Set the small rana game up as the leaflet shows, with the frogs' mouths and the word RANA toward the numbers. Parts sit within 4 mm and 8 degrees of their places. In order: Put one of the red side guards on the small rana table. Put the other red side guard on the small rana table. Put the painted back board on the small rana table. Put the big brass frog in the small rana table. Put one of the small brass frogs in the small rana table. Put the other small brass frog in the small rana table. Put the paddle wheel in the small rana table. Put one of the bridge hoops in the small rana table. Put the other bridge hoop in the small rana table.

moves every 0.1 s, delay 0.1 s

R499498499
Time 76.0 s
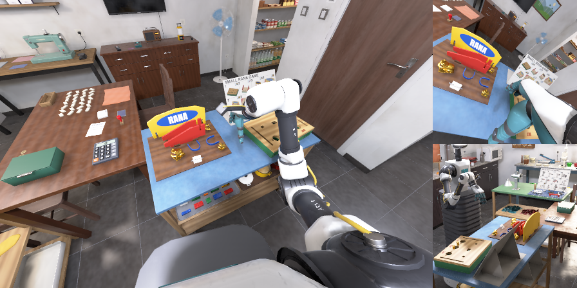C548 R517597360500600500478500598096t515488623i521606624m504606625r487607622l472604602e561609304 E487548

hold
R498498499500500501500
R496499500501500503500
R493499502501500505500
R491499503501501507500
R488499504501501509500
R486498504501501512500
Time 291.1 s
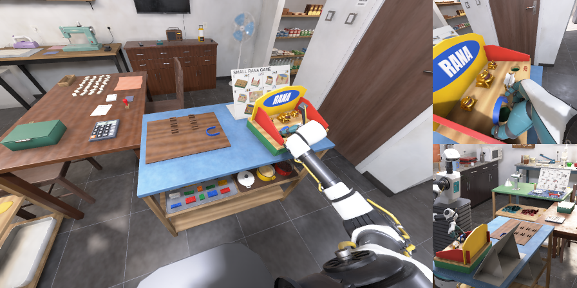C545 R590614393465571561591511540050t515502624i515591625m506543574r490541564l479539559e602597276 E483541

R502484494r500499501
R500490496
Rr500500501
hold
hold
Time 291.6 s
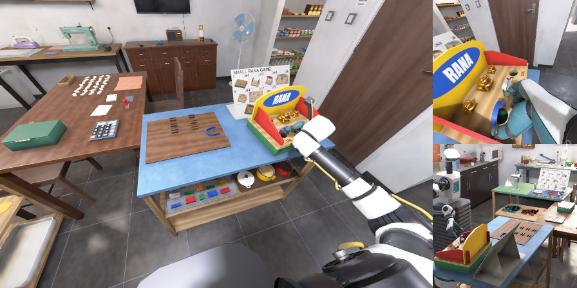C545 R591609391465571561591511540050t515502624i515591625m506543574r490540566l479539559e607590275 E483541

hold
hold
R499498500
hold
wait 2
R497494500499498498500t500495500i500505500
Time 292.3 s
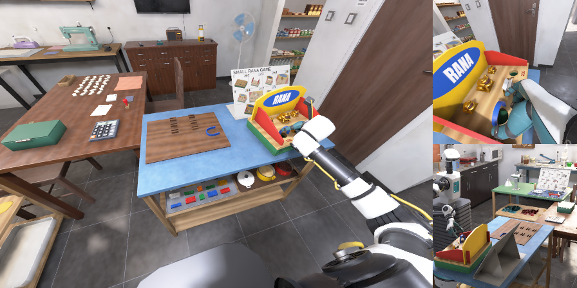C545 R591609392465571561591511540050t515502624i515591625m506543574r490540566l479539559e607590275 E483541

R492489502499495495500
R481480506501491492500
R471475510504487490500
R464472512507485489500
R462473513508485488500
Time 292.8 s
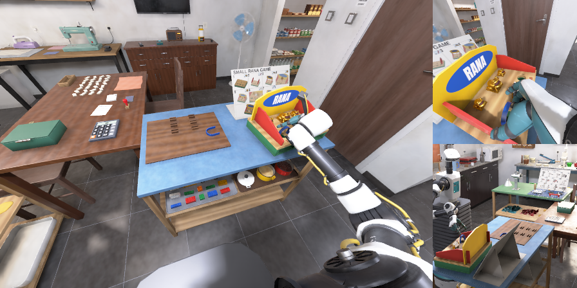C545 R581601395465573558584498554058t515497624i515596625m506543574r490540566l479539559e598598281 E483541

R461474513508486487500
R462476513507488486500
R461479513506489484500
R460483513505490483500
R460486514504490482500
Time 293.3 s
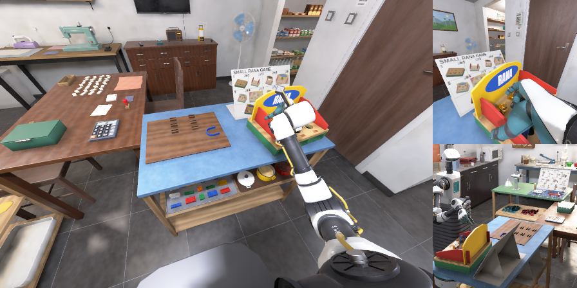C545 R563591402471575559568473569058t515497624i515596625m506543574r490540566l479539559e575611293 E483541

R459489514502491482500
R460492513500492481500
R459495513498492481500
R460498512497492481500
R461501512496492482500
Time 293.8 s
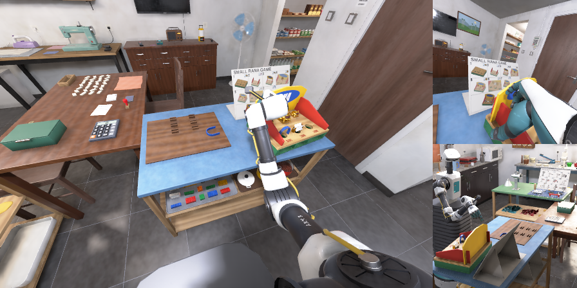C545 R545589409487583555546456577058t515497624i515596625m506543574r490540566l479539559e547612303 E483541

R464505511495492482500
R465507511494492482500
R466509510494492482500
R466509509494492483500
R467512508493492483500
